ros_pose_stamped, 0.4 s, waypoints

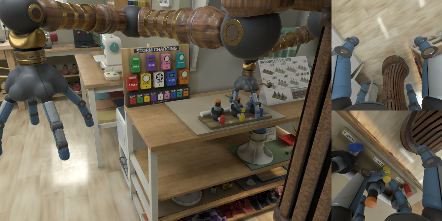R 425 -366 100, 0 0 -100, 36 93 0, 19, tips 0 -19 179, 116 0 177, 1 20 178, -115 0 177. L 376 624 327, -1 0 -100, 100 -1 -1, 195, tips 0 110 179, 110 0 179, 0 -110 179, -110 0 179. Camera -231 768 639, 68 -60 -41, -66 -75 0
right_pose: {position: {x: 0.4248, y: -0.3655, z: 0.1001}, orientation: {x: -0.184, y: -0.983, z: 0.000, w: 0.000}}
right_gripper: {position: 0.0195}
right_thumb: {thumb_x: 0.0000, thumb_y: -0.0188, thumb_z: 0.1785}
right_index: {index_x: 0.1158, index_y: 0.0002, index_z: 0.1767}
right_middle: {middle_x: 0.0013, middle_y: 0.0203, middle_z: 0.1784}
right_ring: {ring_x: -0.1150, ring_y: 0.0000, ring_z: 0.1771}
left_pose: {position: {x: 0.3757, y: 0.6239, z: 0.3268}, orientation: {x: -0.712, y: -0.703, z: 0.002, w: 0.002}}
left_gripper: {position: 0.1954}
left_thumb: {thumb_x: 0.0000, thumb_y: 0.1097, thumb_z: 0.1789}
left_index: {index_x: 0.1098, index_y: 0.0000, index_z: 0.1788}
left_middle: {middle_x: 0.0000, middle_y: -0.1098, middle_z: 0.1788}
left_ring: {ring_x: -0.1098, ring_y: 0.0000, ring_z: 0.1788}

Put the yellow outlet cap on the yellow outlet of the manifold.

right_pose: {position: {x: 0.4271, y: -0.3672, z: 0.0813}, orientation: {x: -0.184, y: -0.983, z: 0.000, w: 0.000}}
right_gripper: {position: 0.0045}
right_thumb: {thumb_x: 0.0000, thumb_y: -0.0113, thumb_z: 0.1748}
right_index: {index_x: 0.1158, index_y: 0.0002, index_z: 0.1764}
right_middle: {middle_x: 0.0012, middle_y: 0.0103, middle_z: 0.1734}
right_ring: {ring_x: -0.1152, ring_y: 0.0000, ring_z: 0.1770}
left_pose: {position: {x: 0.3755, y: 0.6237, z: 0.3269}, orientation: {x: -0.712, y: -0.703, z: 0.002, w: 0.002}}
